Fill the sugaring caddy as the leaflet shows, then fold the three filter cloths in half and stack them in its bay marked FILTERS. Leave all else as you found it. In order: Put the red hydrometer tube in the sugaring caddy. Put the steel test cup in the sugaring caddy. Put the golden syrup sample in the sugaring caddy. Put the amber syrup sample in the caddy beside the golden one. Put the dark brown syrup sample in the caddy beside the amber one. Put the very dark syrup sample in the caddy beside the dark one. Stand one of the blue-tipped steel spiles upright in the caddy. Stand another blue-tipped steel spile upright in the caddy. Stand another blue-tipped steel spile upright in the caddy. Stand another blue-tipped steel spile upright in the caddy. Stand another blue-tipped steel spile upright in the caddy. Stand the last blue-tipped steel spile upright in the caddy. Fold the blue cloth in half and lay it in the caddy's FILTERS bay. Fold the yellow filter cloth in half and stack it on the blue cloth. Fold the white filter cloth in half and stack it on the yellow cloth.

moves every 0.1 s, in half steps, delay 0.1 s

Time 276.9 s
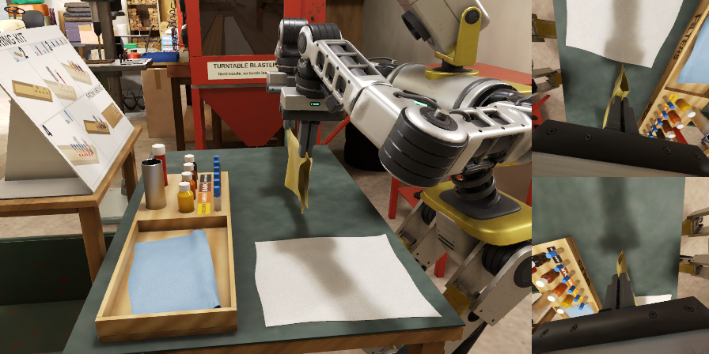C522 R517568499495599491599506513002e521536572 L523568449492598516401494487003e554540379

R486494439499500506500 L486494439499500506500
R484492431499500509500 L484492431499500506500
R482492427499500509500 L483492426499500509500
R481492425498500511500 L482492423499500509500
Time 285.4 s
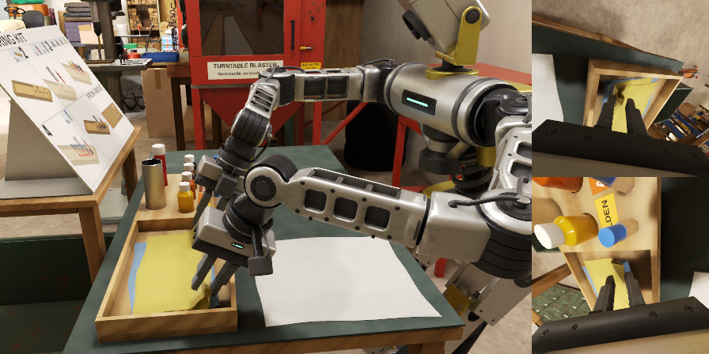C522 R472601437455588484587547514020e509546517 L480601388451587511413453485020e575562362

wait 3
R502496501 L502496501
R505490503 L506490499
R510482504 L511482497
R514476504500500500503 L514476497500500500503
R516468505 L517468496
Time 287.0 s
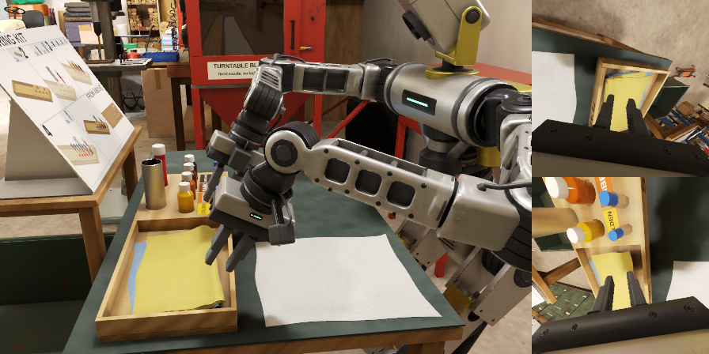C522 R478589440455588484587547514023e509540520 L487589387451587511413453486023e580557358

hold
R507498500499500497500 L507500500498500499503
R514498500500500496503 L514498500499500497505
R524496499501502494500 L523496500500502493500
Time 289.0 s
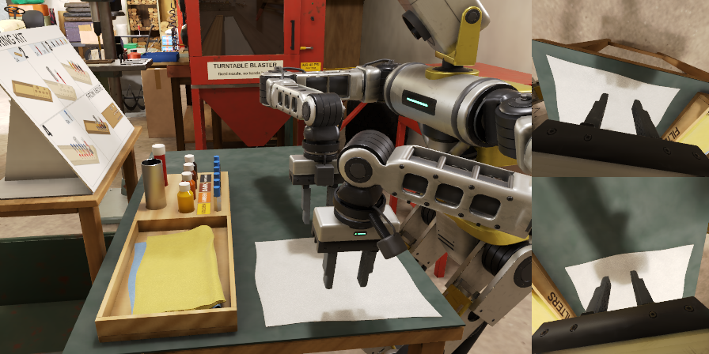C522 R529599438499600491599502512035e510547513 L535599388496599517401498488043e602555351

R512522500 L511520502499500497500e508496498
R507516500 L504512500
R504510500501500498500 L503508499
hold
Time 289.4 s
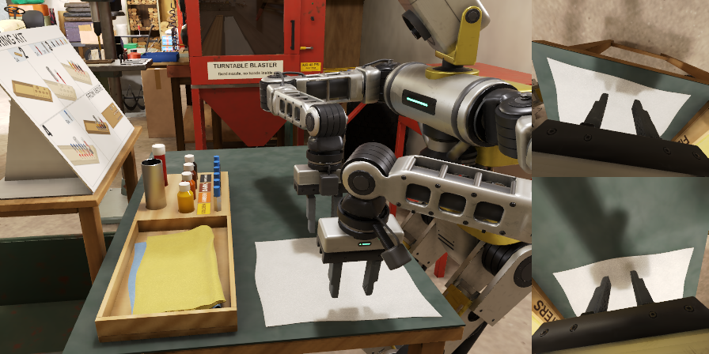C522 R532604438501600491599500512035e510550512 L537603389498599517401500488043e604555351

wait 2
R500502500
R500506500
R500514500
R501518498
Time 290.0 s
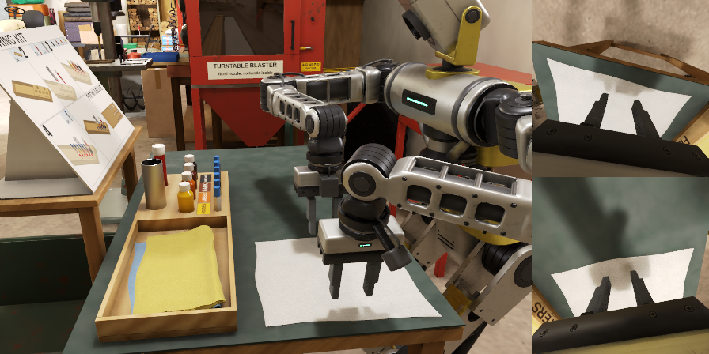C522 R532605438501600492599500512035e510550512 L537604389498599517401500488043e604555351

R502520497
R504520498499500502500
R503516499
R500510500
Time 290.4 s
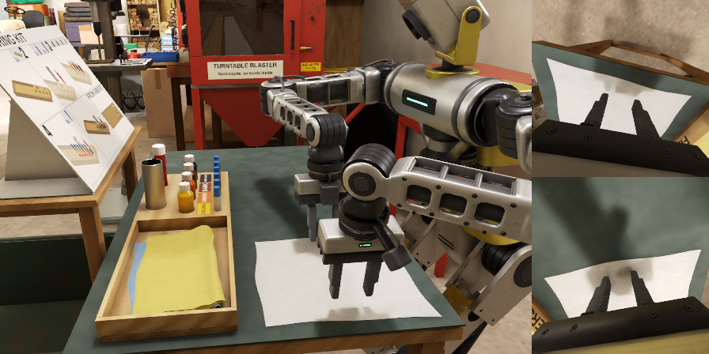C522 R533609438501600491599500512035e510552512 L537604389498599517401500488043e604555351

hold
hold
hold
R500502500
R500504500
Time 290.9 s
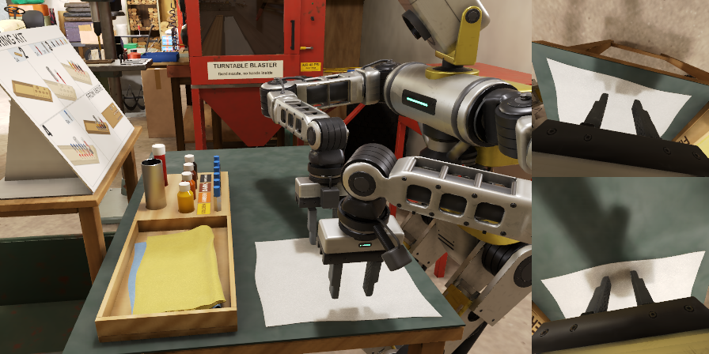C522 R533610438501600491599500512035e510553512 L537604389498599517401500488043e604555351

R500506500
R500506500
R500506500
R500506500
R500508500
L500502500
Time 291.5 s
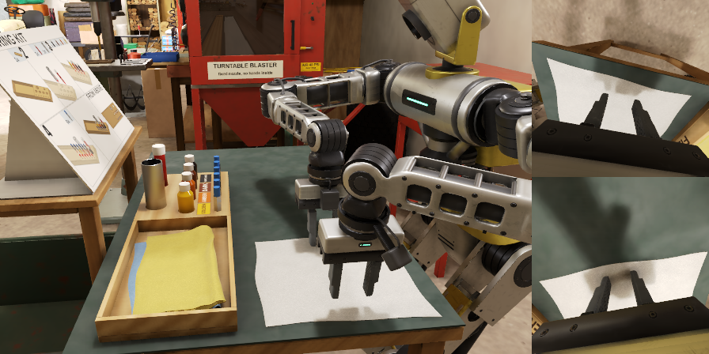C522 R532611438501600491599500513035e511553512 L537604389498599517401500488043e604555351

R500506500500500500497
R500506500500500500497
R500506500500500500497
hold
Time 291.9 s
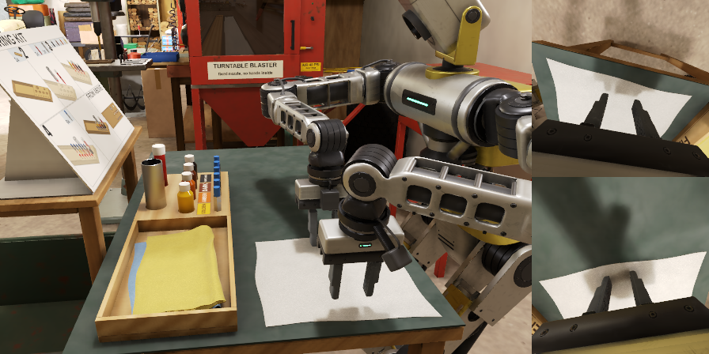C522 R533611438501600491599500513030e511553512 L537604389498599517401500488043e604555351

R499508502500500500497
hold
hold
hold
R499506502500500500495
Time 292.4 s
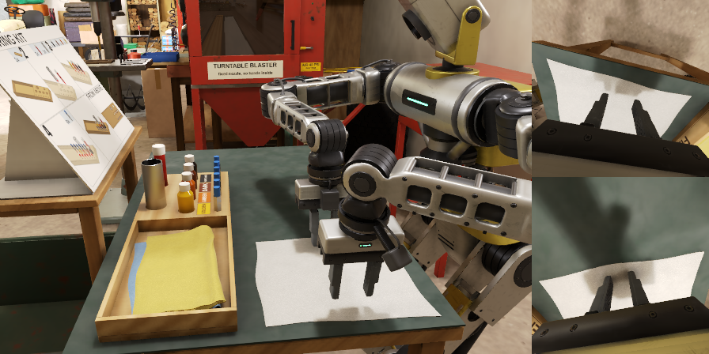C522 R533611438501600491599500513028e511554512 L537604389498599517401500488043e604555351

hold
hold
R499508502
R499508502502500501495
hold
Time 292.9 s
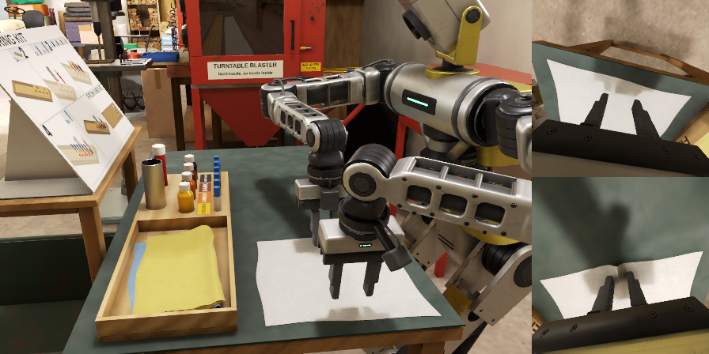C522 R533611438502600491599500513019e510554512 L537604389498599517401500488043e604555351

hold
hold
R497506501500500500495
hold
R497508501
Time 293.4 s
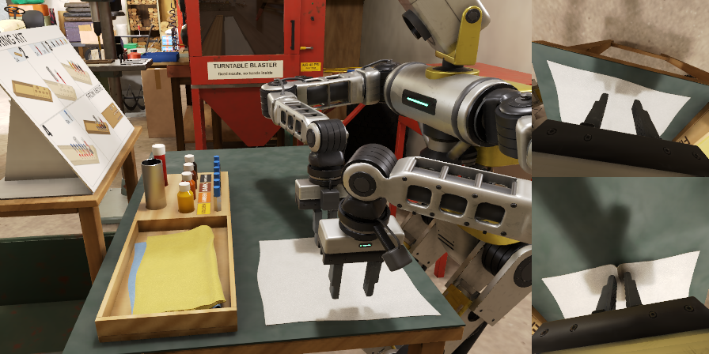C522 R533611438501600491599500513015e511554512 L537604389498599517401500488043e604555351

hold
R499508502499500502495
hold
hold
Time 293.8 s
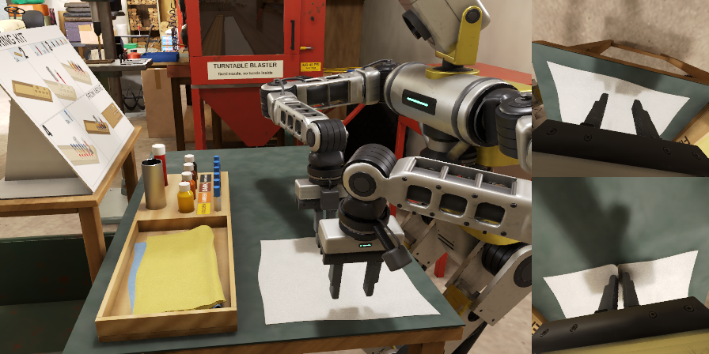C522 R533611438501600491599500513010e510554512 L537604389498599517401500488043e604555351

hold
R499508502503500499497
R499508502503500499505
hold
hold
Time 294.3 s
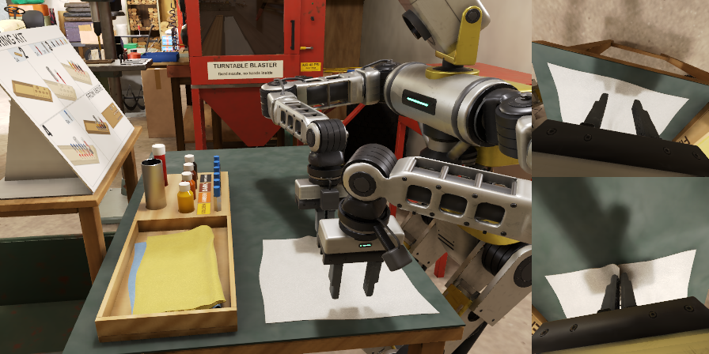C522 R533611438501600491599500513005e510554512 L537604389498599517401500488043e604555351

R499508502500500500495
hold
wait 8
L500502500
L500506500500500500497
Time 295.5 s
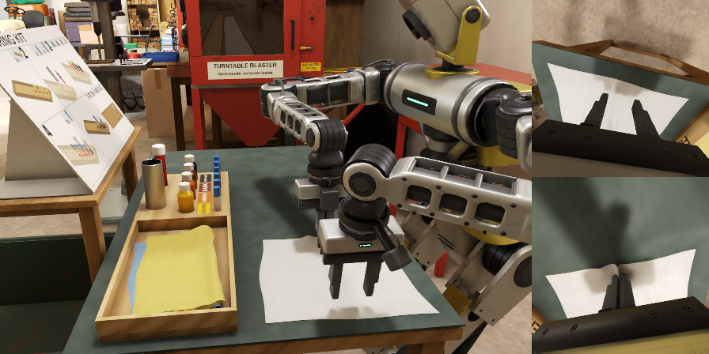C522 R533611438501599490599500513002e510554512 L537604389498599517401500488043e604555351

L500514500
L500520500501500498497
L500522500
L499520502502500501500
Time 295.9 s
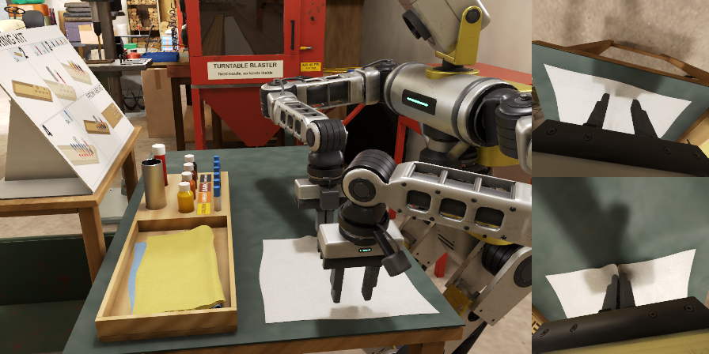C522 R533611438501599490599500513002e510554512 L537606389498599517401500488038e604556351

L499514502
L500510500
hold
hold
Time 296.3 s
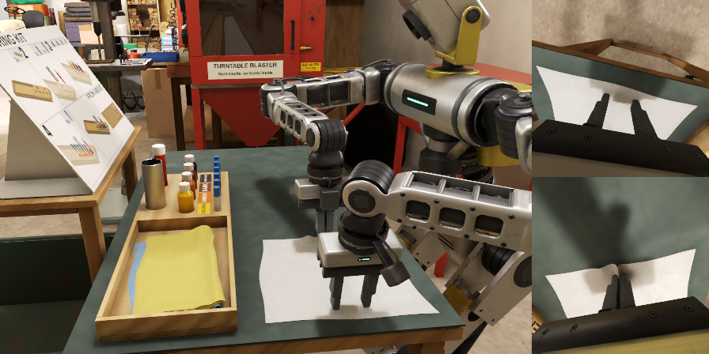C522 R533611438501599490599500513002e510554512 L537610389498598518401500488038e605556351

hold
L498500499
L498502499
L498504499
L500506500
hold
